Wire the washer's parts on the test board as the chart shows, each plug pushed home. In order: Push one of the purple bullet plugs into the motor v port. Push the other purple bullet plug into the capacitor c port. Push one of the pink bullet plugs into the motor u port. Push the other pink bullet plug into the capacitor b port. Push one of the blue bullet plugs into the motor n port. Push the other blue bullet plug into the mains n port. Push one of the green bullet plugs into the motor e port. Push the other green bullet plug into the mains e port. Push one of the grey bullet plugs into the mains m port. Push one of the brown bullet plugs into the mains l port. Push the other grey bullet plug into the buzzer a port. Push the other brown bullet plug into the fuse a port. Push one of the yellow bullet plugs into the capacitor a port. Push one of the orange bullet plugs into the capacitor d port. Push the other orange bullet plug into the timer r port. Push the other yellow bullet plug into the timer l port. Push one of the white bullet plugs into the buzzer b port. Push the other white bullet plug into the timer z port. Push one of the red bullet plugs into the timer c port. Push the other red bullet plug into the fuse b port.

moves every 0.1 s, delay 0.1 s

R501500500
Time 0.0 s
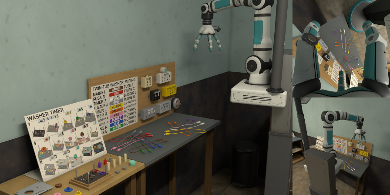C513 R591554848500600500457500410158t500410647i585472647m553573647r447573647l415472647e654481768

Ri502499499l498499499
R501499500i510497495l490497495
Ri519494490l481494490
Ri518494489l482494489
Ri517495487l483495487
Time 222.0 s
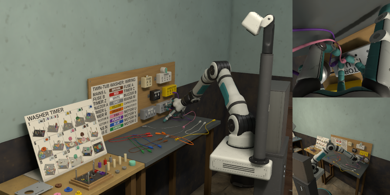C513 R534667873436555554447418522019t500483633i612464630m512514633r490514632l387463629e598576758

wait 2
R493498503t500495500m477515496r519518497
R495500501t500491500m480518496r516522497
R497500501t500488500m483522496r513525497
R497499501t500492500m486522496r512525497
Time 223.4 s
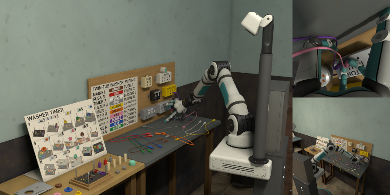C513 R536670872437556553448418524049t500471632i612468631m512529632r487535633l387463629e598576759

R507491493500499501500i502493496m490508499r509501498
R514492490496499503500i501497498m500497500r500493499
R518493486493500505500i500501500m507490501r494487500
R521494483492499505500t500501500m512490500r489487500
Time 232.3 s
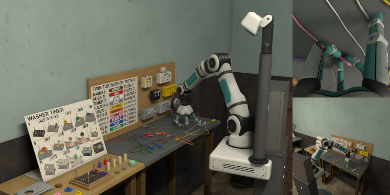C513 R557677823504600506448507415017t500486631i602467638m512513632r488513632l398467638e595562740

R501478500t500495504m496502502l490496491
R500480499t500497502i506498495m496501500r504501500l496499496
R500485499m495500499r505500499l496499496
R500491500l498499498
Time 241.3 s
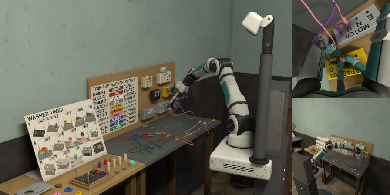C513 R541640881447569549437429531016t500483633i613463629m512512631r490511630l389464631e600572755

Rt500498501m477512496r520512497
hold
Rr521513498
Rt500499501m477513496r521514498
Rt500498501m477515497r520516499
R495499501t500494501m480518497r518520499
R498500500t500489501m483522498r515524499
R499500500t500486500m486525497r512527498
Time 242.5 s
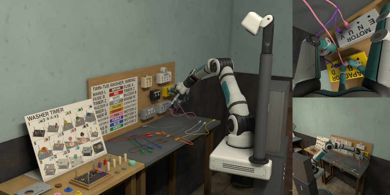C513 R543643880447569549437429532049t500465633i613463629m511529631r488530631l389464631e601571754

R498494499m491511500r510511500
R499494499m491509500r510509500
R499494499m492507500r509507500
R500493498m492506500r509505500
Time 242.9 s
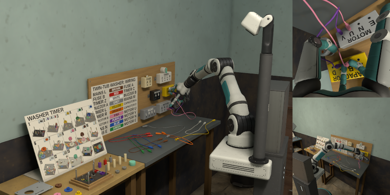C513 R543644879447569549437429532050t500470633i613463629m511532632r487533632l389464631e601571754

R503492496m493504501r508503500
R507490492499500502500m494502500r508502499
R512489489496500504500m494500499r508499498
R518489485493500505500m494497497r508497496
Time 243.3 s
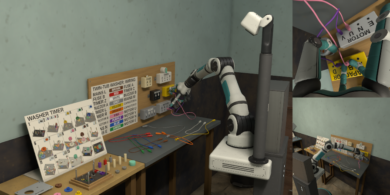C513 R545642878446569548437429532052t500471633i613463629m512534635r487535636l389464631e602569753

R521493483492499506500t500497500m505496500r495496500l499499499
R520500480497496498500t500501500m509492499r491491499
R520507475504491488500m508492499r492491499
R520512467510484480500m504494499r496493499l499500499
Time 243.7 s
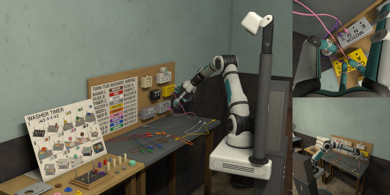C513 R554641870444572541437431535045t500470633i613463629m514528633r486528633l388463630e607564747

R522514463514478474500t500499499m500495499r500495499
R525512462515472470500t500501500m500497500r500498500
R528508463514468469500t500501500l498500498
R531501467512466469500
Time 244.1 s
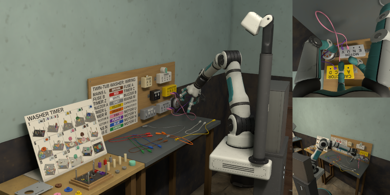C513 R563646856457581540412453501040t500471632i613463629m516523632r484522632l389464631e608558738

R534495472510464470500l497499497
R538490476507464472500
R540486480505466474500
R542483483504468478500
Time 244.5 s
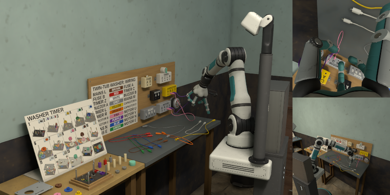C513 R580645843476590536418501443039t500472633i613463629m516522633r484522632l389464631e612553725

R542483485502472482500
R529488489501482489500
hold
R502499499500499499500
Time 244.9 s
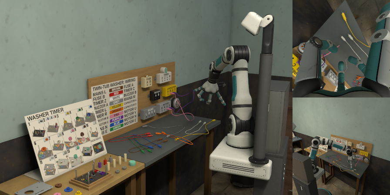C513 R594639837484593533443519420039t500472633i613463629m516522633r484522632l388464630e614551720

hold
R500499500
hold
hold
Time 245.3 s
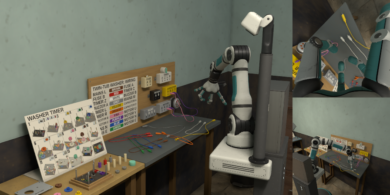C513 R595639837485593533444519419039t500472633i613463629m516522633r484522632l388464630e614551720

hold
hold
hold
R489500489491499488500
R477500479483499476500
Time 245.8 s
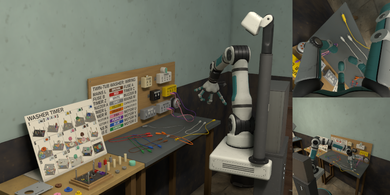C513 R594639837486594531445519419039t500472633i613463629m516522633r484522632l388464630e613551721

R468501471486495478500
R464504463494490490500
R462506456498487498500
R461508454498486501500
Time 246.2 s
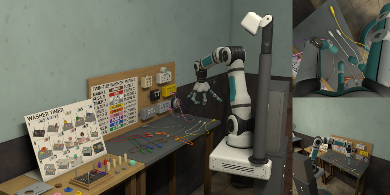C513 R583641825508598516456518412039t500472633i613463629m516522633r484522632l388464630e608552721

R459509455498486501500
R459510456498486501500
R459510456498486501500
R460510455498486501500
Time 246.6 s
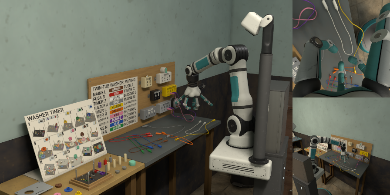C513 R563645803504599515478516404039t500472633i613463629m516522633r484522632l388464630e608549709

R460510455498486501500
R460511456498486501500
R460511457498486501500
R459511456497485501500
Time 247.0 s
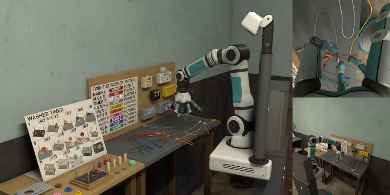C513 R547650786501599514496514401039t500472633i613463629m516522633r484522632l388464630e608549706

R459511456497485501500
R460512456498486500500
R460512457498486500500
R459513457498486501500
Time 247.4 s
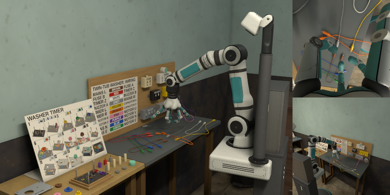C513 R530655766499599512518512402039t500472633i613463629m516522633r484522632l388464630e605549705

R459513457498486501500
R460514456498486500500
R461514458498487500500
R464514461498488500500
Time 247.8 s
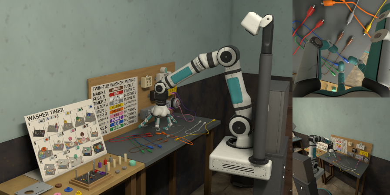C513 R512661747498600509538510408039t500472633i613463629m516522633r484522632l388464630e596550705

R470514468498489501500
R477513475498492501500
R486509486498495501500
R495503495
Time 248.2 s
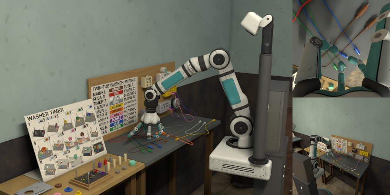C513 R498668731497600507553507416039t500472633i613463629m516522633r484522632l388464630e585554705

hold
R501499501500500500500
hold
R501500500
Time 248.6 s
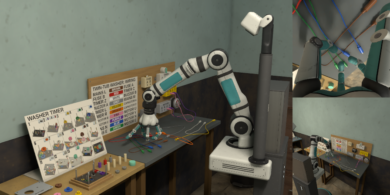C513 R497668731497600506554507416039t500472633i613463629m516522633r484522632l388464630e584554705

R501505499
R501514498500499501500
R500520498500498501500
R500521499
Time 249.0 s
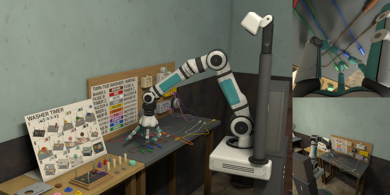C513 R497673730496600506555507417039t500472633i613463629m516522633r484522632l388464630e582555705

R501518500500499500500
R501513500
R501508500
R501504500
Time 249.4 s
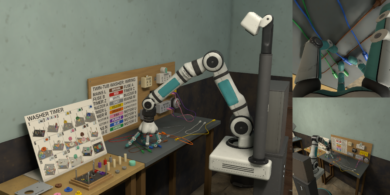C513 R496680730496600506556507418039t500472633i613463629m516522633r484522632l388464630e578557706

R502502501
hold
Rt500503500m498499500r501500502l499500499
R501502501500500500500t500506500m496496501r503497502
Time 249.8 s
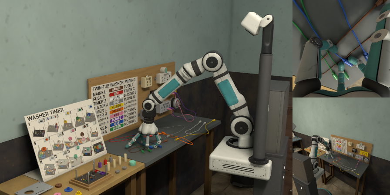C513 R496680730496600506556507418038t500472633i613463629m516522632r484521631l388464630e578557706

Rt500509500m494493500r505494501
Rt500505500m497496500r499502501
Rt500504500m497496500l498499498
Rt500500499m499499499r501500500
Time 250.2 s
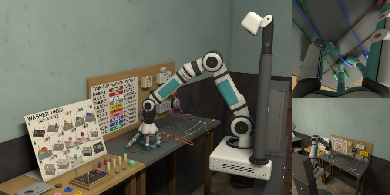C513 R496680730496600506556507418026t500480633i613463629m512516632r486519631l389464631e578557706

Rt500502498i498501502m498498499r503497500l500499500
Rt500504497i494502505m498497498r504495500l504501504
Ri493502506r504496499l507503506
Ri494502505m497498498r503497499l508503506
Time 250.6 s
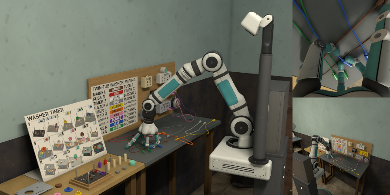C513 R496681730496600506556507418021t500484630i609465633m512514631r487517630l391464633e578557706

Rt500502499i494502505m497498498r503497499l506502504
R502500501i494502505l504501503
Ri494502505
Rt500501500m496499499r503498499l503501502
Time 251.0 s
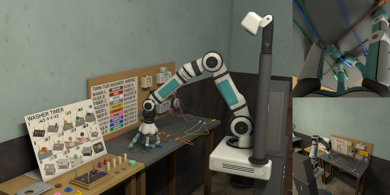C513 R496680730495600506556507418018t500486629i605466636m512512631r487515630l397467638e578557706

hold
Rm496499499
Rt500501500r504498499
R502499501m496499499
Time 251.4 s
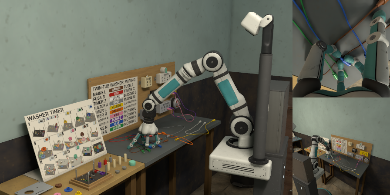C513 R496680730495600506556508418016t500487629i604466637m511511631r487514631l398467639e579557706

R502496501t500501500r504498499
R502490501t500495504i512496489m499503502r503500502l487496489
R502484500i513496489l485495487
R501479500i510497491m498504501r504500501
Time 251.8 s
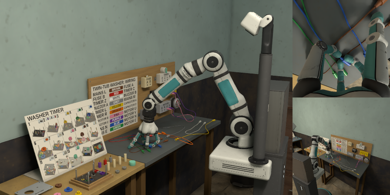C513 R496679730496600506556507418017t500486630i604466637m511511632r487514632l399468640e580556706

R501478500t500499500i502499497r505499499l494498494
R501481501l497499497
R501486501i503499497m496501499
R501492500i504499496r505498498
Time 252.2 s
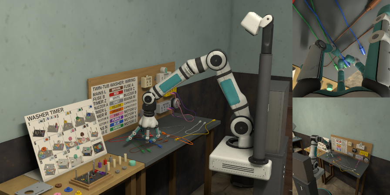C513 R497669730496600506556507418021t500483633i610464632m513515634r489514634l390464632e584554705

Rm495500498l496499496
Rr505498497
Rm494499497
Rr505499497
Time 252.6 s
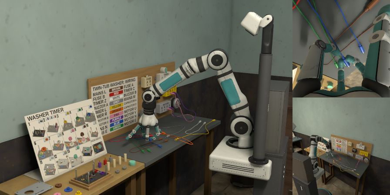C513 R496668730496600506556507418020t500483632i611464631m512515634r489514634l389464631e584554705

Rm493499497
R502499502r506499497
Rm493498497
Rm492498497r506500497
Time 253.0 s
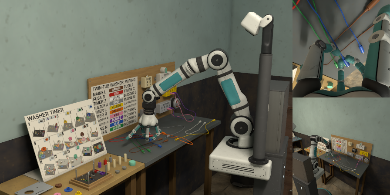C513 R497668730496600506556507418020t500483632i611464631m512515633r489513633l389464631e584554705

hold
hold
Rm492498496r507500497
hold
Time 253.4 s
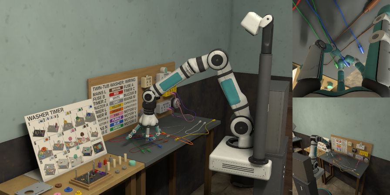C513 R497668730496600506556507418020t500483632i611464631m511514633r489514633l389464631e584554705

R504499498
R512497489500501500500m491498496r508499497
R521494479499503500500
R528490470499505500500
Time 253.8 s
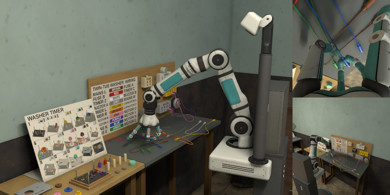C513 R499668728496600506556507417019t500483632i611464631m511514633r489514633l389464631e586553704

R532488465499506500500m491499495
R534485463498507499500r509500497
R535482464497508498500m490499495
R533480466497508498500
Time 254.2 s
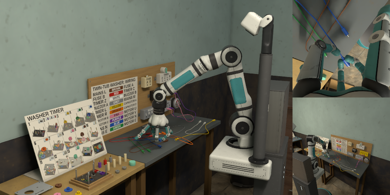C513 R514662711497600504547505412019t500483632i611464631m511514633r489514633l389464631e605548698

R529480470497508499500
R524481476497508498500r510499496
R518485483497506498500
R509492491498503499500
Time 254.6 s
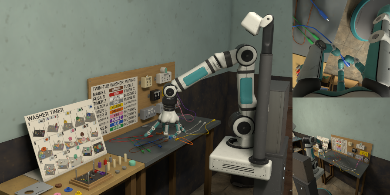C513 R525654699499600501536501407019t500483632i611464631m511514633r489514633l389464631e619548696

Rm489498495
R500499501r511500496
hold
hold
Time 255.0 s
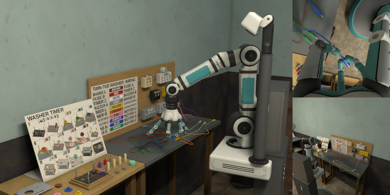C513 R526653698500600500535500406019t500483632i611464631m511514633r489514633l389464631e619548696

hold
Rm488498495
Rr512499496
hold
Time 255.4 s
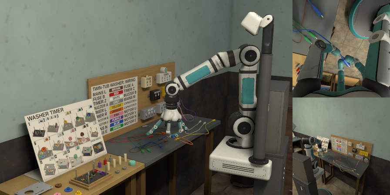C513 R526653698500600500535500406019t500483632i611464631m511514633r489514633l389464631e619548696

R499494502498506499500r512499495
R497486503496513499500m488498494
R495479505495520499500
R493473506494526499500m487499493
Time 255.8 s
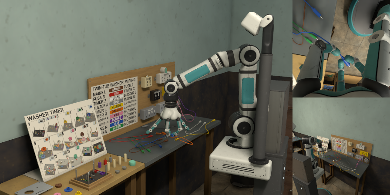C513 R526650698501600497526497403019t500483632i611464631m511514633r489514633l389464631e619548696

R492470508494529499500r512499494
R491469510494530500500r513499494
R490469510494530501500
R490469511495530502500
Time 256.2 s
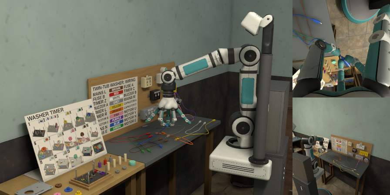C513 R522638701498599489484488402019t500483632i611464631m511514633r489514633l389464631e620548696

R490468512496530502500
R490467513497530502500
R490467514497530502500m486499493
R489466515497530503500
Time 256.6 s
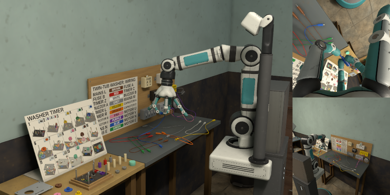C513 R516622706488598485438481424019t500483632i611464631m511514633r489514633l389464631e623548695

R489465516497529504500r514499494
R490464517497528505500
R490462518497527506500
R489461519498526506500m486499492r514500493
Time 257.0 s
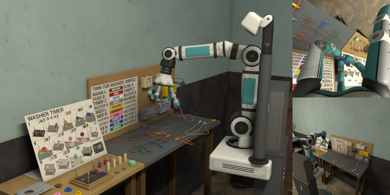C513 R511609712478597488415475454019t500483632i611464631m511514633r489514633l389464631e624548694

R490460521498525507500
R490459523499523508500m485499492
R490457523499522509500
R491456523500521509500
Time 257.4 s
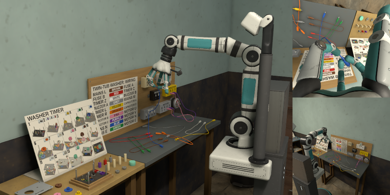C513 R506592721465593496407464489019t500483632i611464631m511514632r489514632l389464631e624548694

R492456524501520510500r515499494
R493455524502519511500
R494457523502517511500
R496460521503515510500
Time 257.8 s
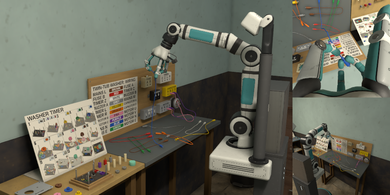C513 R501572732452587509414451516019t500483632i611464631m511514632r489514632l389464631e623548694

R498466517503512508500m484498493
R499472513502509506500
R500483508502506504500r516499493
Rm484498492
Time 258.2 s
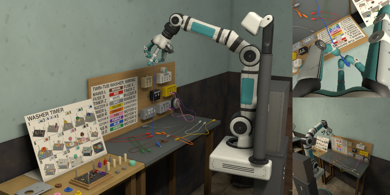C513 R499556740445580522426440531020t500483632i611464631m511514633r489514633l389464631e621548694

R501498501r516498493
hold
hold
hold
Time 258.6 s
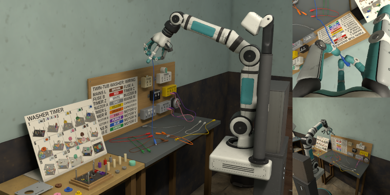C513 R499555740444580524427439531019t500483632i611464631m511514633r489514633l388464631e622548694

Rr516498492
Rr517498492
Rm483498491
hold
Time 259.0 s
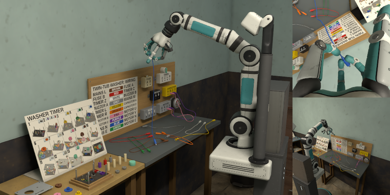C513 R499555740444580524427439531019t500483632i611464631m511514633r489514633l388464631e622548694

hold
hold
hold
R501491501500500502500r517498491
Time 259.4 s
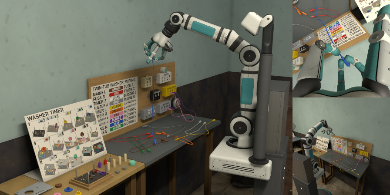C513 R499555740444580524427439531019t500483632i611464631m511514633r489514633l388464630e622548694

R501483502501501503500
R498482505501501503500m483497490r517497491
R493485509501501503500
R488489517502503504500r518497491
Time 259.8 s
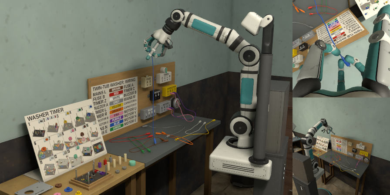C513 R498549741442577525429436531019t500483632i611464631m511514633r489514633l388464630e619548695

R484491523502504504500m482497490
R482494528502504504500
R482496531502504504500
R484498531502504504500
